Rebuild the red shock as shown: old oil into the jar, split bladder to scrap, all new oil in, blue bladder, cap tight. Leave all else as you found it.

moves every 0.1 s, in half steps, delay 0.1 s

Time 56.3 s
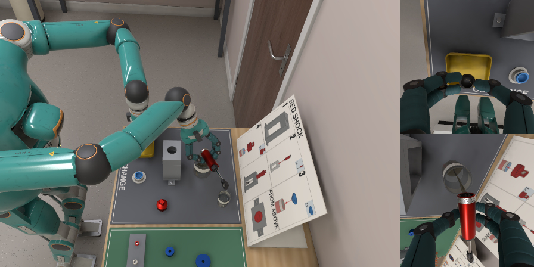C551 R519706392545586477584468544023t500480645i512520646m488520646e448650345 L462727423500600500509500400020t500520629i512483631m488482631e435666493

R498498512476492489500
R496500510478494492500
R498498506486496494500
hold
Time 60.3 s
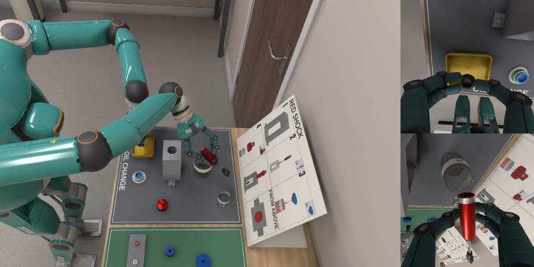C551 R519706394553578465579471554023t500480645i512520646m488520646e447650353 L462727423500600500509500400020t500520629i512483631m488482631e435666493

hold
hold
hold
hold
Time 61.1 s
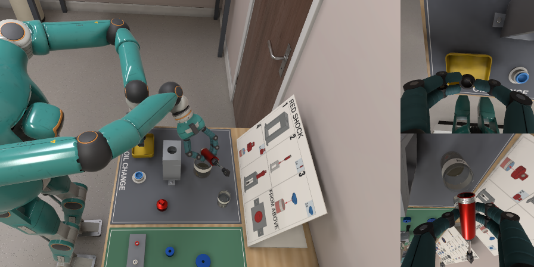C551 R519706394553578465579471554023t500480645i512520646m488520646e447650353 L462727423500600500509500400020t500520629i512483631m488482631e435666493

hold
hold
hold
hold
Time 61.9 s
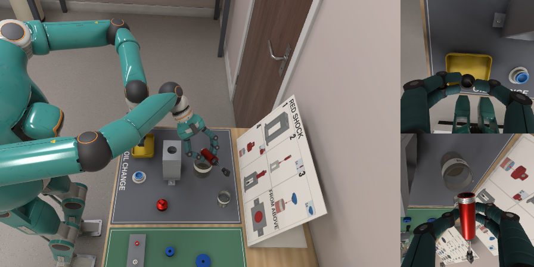C551 R519706394553578465579471554023t500480645i512520646m488520646e447650353 L462727423500600500509500400020t500520629i512483631m488482631e435666493

R502500492516506506500 L502524498
R504502484532510511500 L502538498
R504504482546512517500 L502542498
R504504478552514519500 L500538498
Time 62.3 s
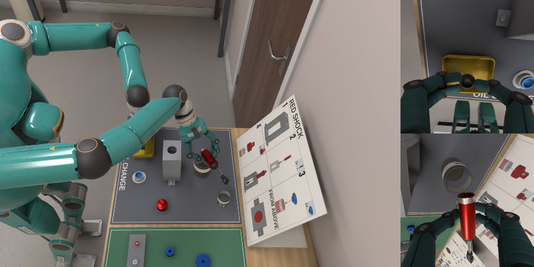C551 R519707392546586477583468545023t500480645i512520646m488520646e447650348 L462733423500600500509500400020t500520629i512483631m488482631e435668492

R502504478556514517500 L500530500
R500504478558514515500 L500520502
R498506482558514515500 L500510500i500501500m500501500
R498506486558514513500 Lt500499500
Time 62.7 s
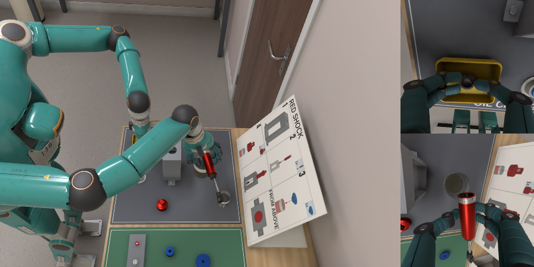C551 R519708388533594511591465521023t500480645i512520646m488520646e448654331 L462738423500600500509500400020t500520629i512483631m488482631e435672491

R496504488558514513500 L500504500t500501500i500499500m500499500
R496498490558514511500e478558429 Lt500503500i500498499m500498499
R494488494558514507500e473558435 Lt500504500i500497500m500497500
R496472494558514507500 Lm500497500
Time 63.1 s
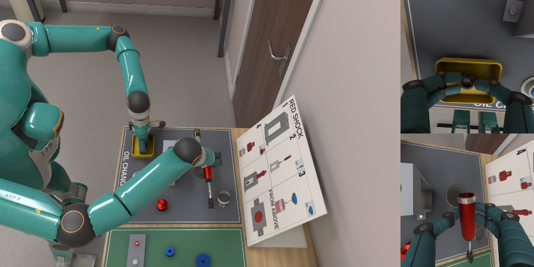C551 R518708387528584547595470497023t500480645i512520646m488520646e444664315 L462738423500600500509500400021t500520629i512482631m488482631e435672492

R496452498556512505500 L500502500
R496446502552508505500 L500498500t500504501m500496500
R498440504548504503500 L500490500t500505502i500497501m500496501
R496434504544504501500 L500470500500502498500i500497500
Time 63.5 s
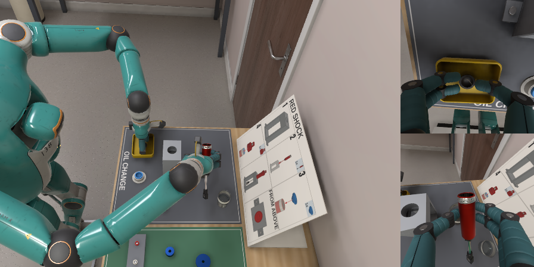C551 R517697388530560574595479479023t500480645i512520646m488520646e439673304 L462738423500600500509500400025t500522629i512481631m488480630e435672492

R488432506540506499500 L500450502498502496500t500503501i500496500m500497501
R474426509538514499500 L504426510494506488500t500500499m500499500
R460424513534520497500 L506408518492514478500t500499499
R450424515530524495500 L509400526489520466500
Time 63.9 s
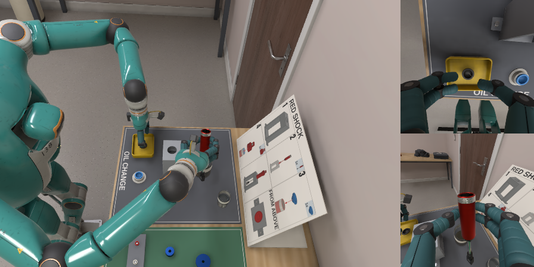C551 R514681389537536586593487466023t500480645i512520646m488520646e434679298 L463725424507600497505497400031t500525630i512477631m488477631e434666495

R446428517530526495500 L511400532487522460500i500500499
R444446519526524497500 L511410532487520462500
R444468521522520496500e476532485 L511422528491518464500
R444480521522518496500e476586517 L511428526493518466500
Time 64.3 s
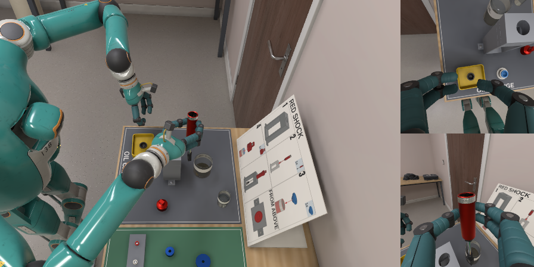C551 R502668393553517583585492448023t500480645i512520646m488520646e428677288 L466704431534593486488489401030t500524629i512477630m488477631e426655508

R446490517520520498500e469616541 L515422534493520460500
R446500515518522498500e463616553 L521410546493522452500
R458510511514518498500 L525408555493520448500
R478520506508510500500 L527418559495518450500
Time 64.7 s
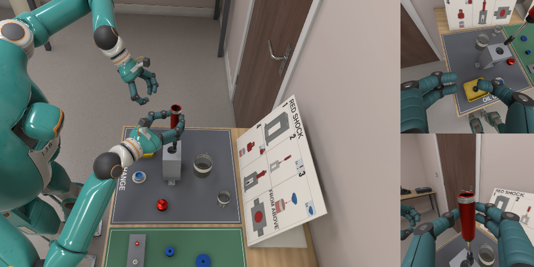C551 R490666397564505577577499436023t500480645i512520646m488520646e421698295 L470686439559577474469492405030t500524629i512477630m488477631e411648521

R494518502502504500500 L525436551497516458500
R500514500 L519458534499510472500
R500510500 L510478518498504486500
L504492506498502494500
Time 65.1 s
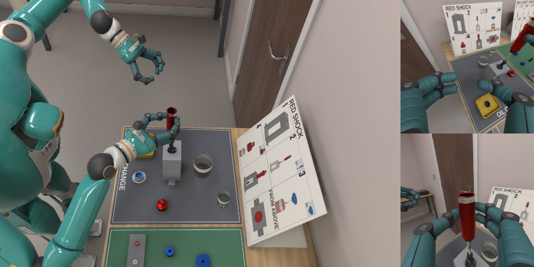C551 R488670397567503575575500433023t500480645i512520646m488520646e417706298 L475673448574558467459500409030t500524629i512477630m488477631e392641530

hold
L500500500
hold
hold
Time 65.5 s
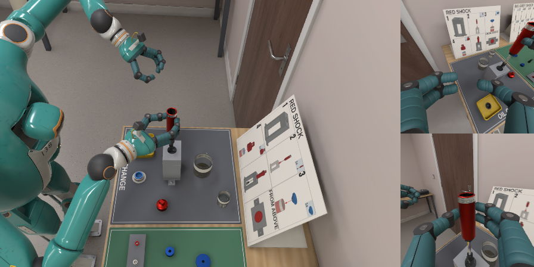C551 R488670397566503575575500433023t500480645i512520646m488520646e417706298 L475673448575557466459500409030t500524629i512477630m488477631e391641531

hold
hold
hold
hold
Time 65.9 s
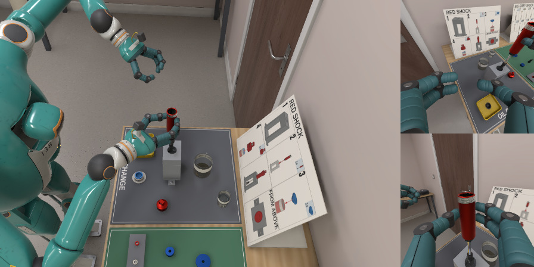C551 R488670397566503575575500433023t500480645i512520646m488520646e417706298 L475673448575557466459500409030t500524629i512477630m488477631e391641531

hold
hold
R500500502502500498500
R498500502504500496500
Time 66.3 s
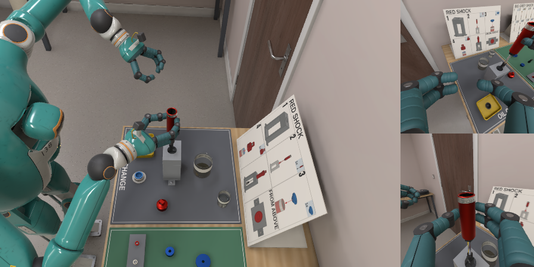C551 R488670397567502575575500433023t500480645i512520646m488520646e416707298 L475673448575557466459500409030t500524629i512477630m488477631e391641531

R496504502504500496500
R498508502
R500512500
R500512500
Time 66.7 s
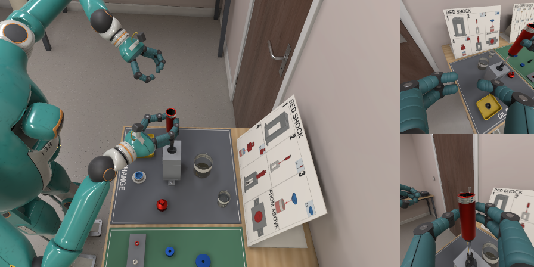C551 R488671397567500575575500433023t500480645i512520646m488520646e415709299 L475673448575557466459500409030t500524629i512477630m488477631e391641531

R500512500
R500512500
R500512500
R500510500
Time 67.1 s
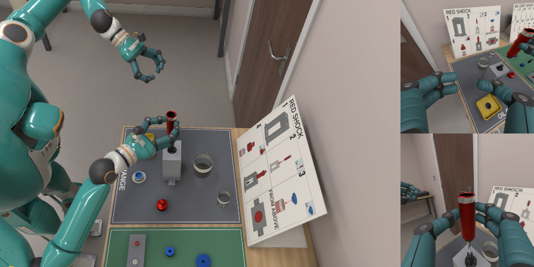C551 R488674397567500575575500433023t500480645i512520646m488520646e413710299 L475673448575557466459500409030t500524629i512477630m488477631e391641531

R500510500
R498512500
R500512500
R500512500
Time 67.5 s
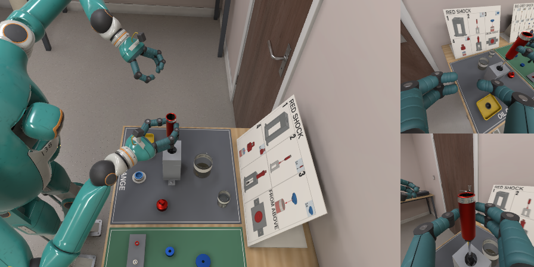C551 R488676397566500575575500434023t500480645i512520646m488520646e412711299 L475673448575557466459500409030t500524629i512477630m488477631e391641531

R500510500
R500510500
R500510500
R500512500
